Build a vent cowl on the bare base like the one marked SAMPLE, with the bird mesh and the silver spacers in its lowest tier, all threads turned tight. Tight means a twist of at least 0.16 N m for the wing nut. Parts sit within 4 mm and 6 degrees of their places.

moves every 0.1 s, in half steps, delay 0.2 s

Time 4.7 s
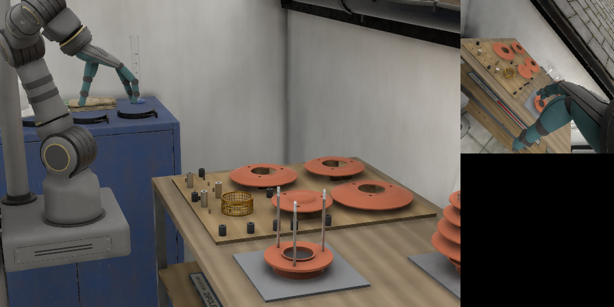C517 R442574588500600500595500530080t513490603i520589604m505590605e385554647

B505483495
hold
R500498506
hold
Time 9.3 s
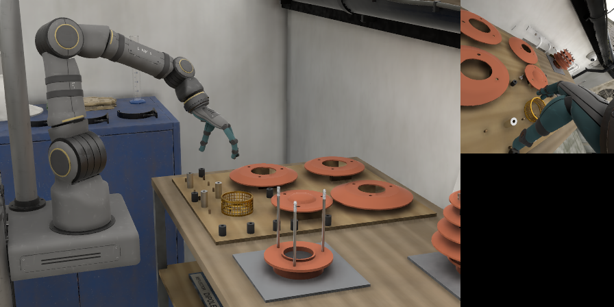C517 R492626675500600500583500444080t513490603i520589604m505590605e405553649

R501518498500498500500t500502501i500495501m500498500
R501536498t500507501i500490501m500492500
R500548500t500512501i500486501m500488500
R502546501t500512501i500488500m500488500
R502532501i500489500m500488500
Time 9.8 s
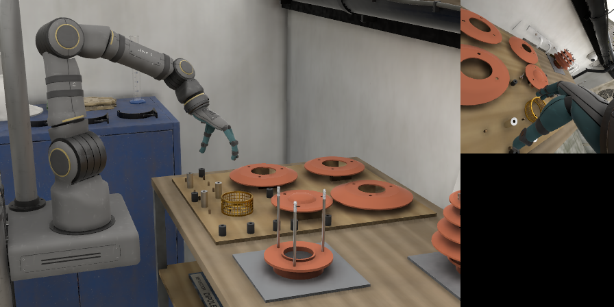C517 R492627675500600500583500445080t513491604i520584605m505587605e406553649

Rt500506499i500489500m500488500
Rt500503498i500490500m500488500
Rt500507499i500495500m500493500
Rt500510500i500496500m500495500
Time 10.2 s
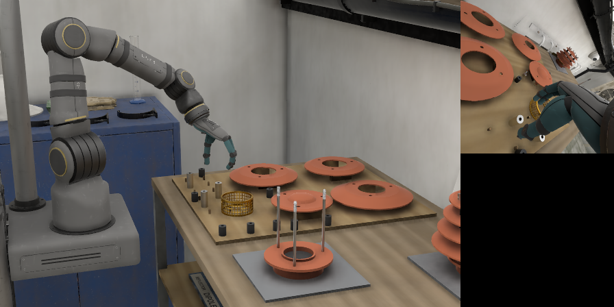C517 R492633675500600500583500445053t513504605i520569606m505572605e409552650

Rt500502500m500498500
Rt500511499i500492499m500493499
Rt500503500i500499500m500498500
Rt500505500i500501500
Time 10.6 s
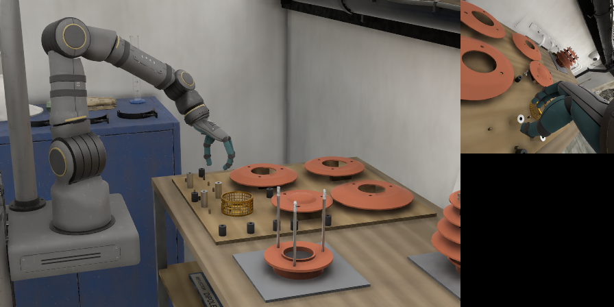C517 R492634675500600500583500445038t513512605i520562606m505564605e409552650

hold
hold
R503504499
R503518499e503516497
R501532498e503532497
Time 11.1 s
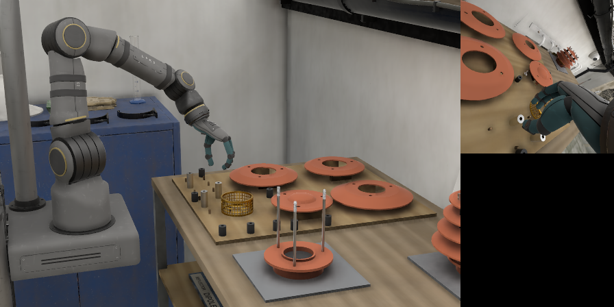C517 R492634675500600500583500445032t513517605i520561605m505561605e409552650

R501540498e501544496
R501534498e499538497
R503520499e500524500
hold
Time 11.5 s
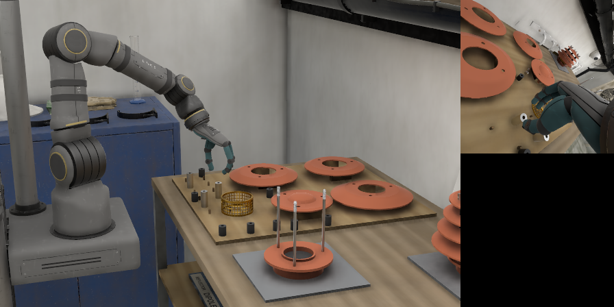C517 R492637675500600500583500445032t513517605i520561605m505561605e409556649

hold
hold
R501484498
R501466498
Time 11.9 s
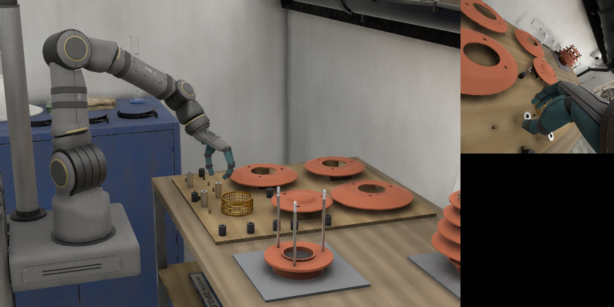C517 R492640675500600500583500445032t513517605i520561605m505561605e409559649

R500438500
R500420500
R500422500
R501438498
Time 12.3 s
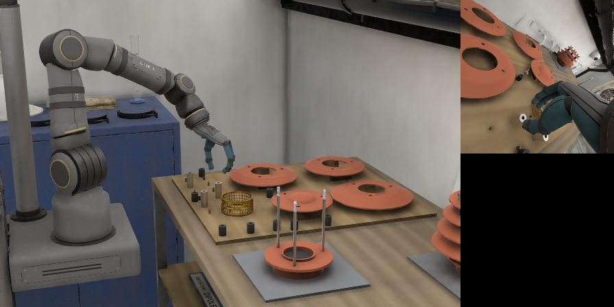C517 R492634675500600500583500445032t513517605i520561605m505561605e407559649

R501462498
hold
hold
R503498499
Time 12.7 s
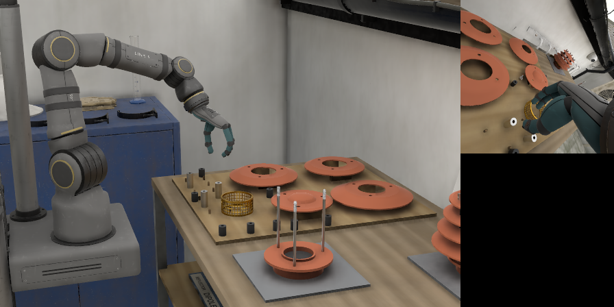C517 R492625675500600500584500445032t513517605i520561605m505561605e403559648

hold
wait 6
R503516499
R503534499
R503562499
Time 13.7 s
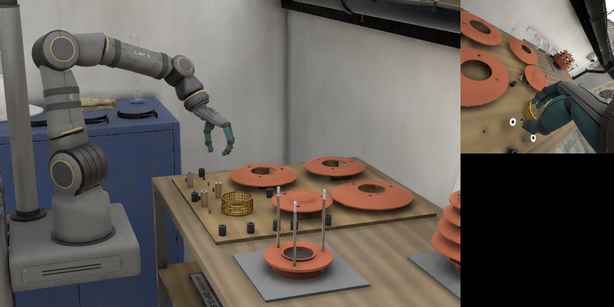C517 R492625675500600500583500445032t513517605i520561605m505561605e403559648

R503580499
R503576499
R503560499
R501536498
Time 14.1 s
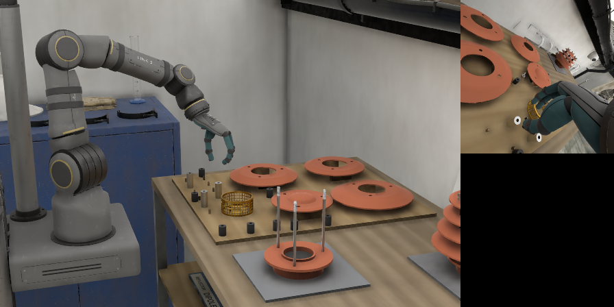C517 R492634675500600500583500445032t513517605i520561605m505561605e408559648

hold
hold
hold
hold
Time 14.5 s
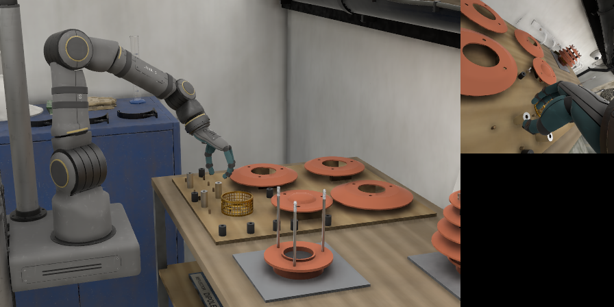C517 R492640675500600500583500445032t513517605i520561605m505561605e410558648

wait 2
R499516496t500505500i500495500m500495500
R498530493
R496542492
R497542495t500505499i500497499m500498499
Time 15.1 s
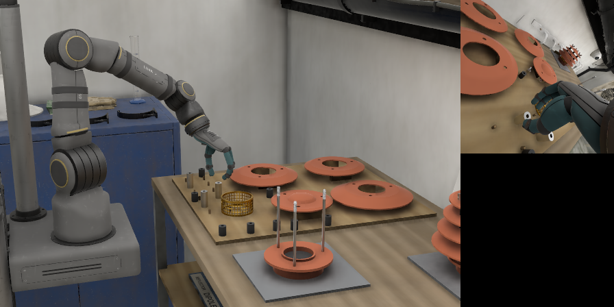C517 R492641675500600500583500445028t513519605i520559606m505559605e410558648

R499530496t500501500i500499500m500499500e511502510
R503518499e509500505
Re506500500
hold
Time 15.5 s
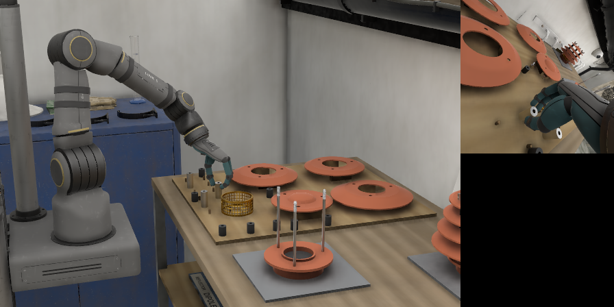C517 R492647674500600500583500445020t513523604i520556605m505556605e412559650

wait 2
Rt500507500i498496500m498496501
hold
Rt500507500m498496500
Ri499496500m500494499
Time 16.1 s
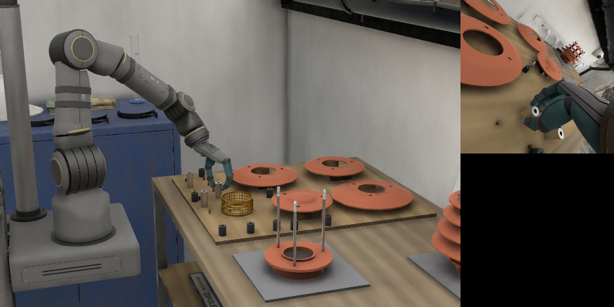C517 R492647674500600500583500445020t513523605i519556606m505556606e413559650

Rt501506499i500496500
Rt501509498m500495499
Rt501512497i500496500m500494498
Rt501513497m500493498
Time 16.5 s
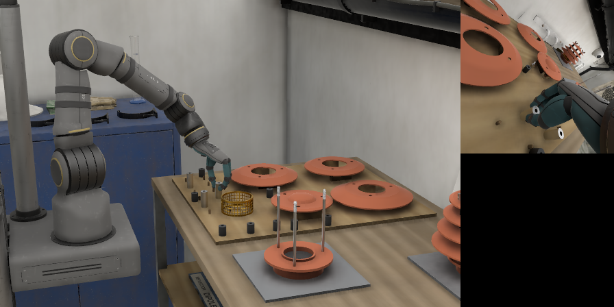C517 R492647674500600500583500445011t513528605i518552606m503551606e413559650

R501500498t500513496i500495499m501493497
Rt499512497m501493497
hold
hold
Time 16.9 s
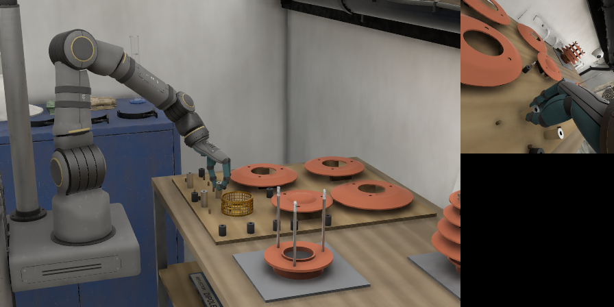C517 R492647674500600500583500445008t514530605i519552607m503549606e413559650

hold
R503482499
R504466493
R514444477
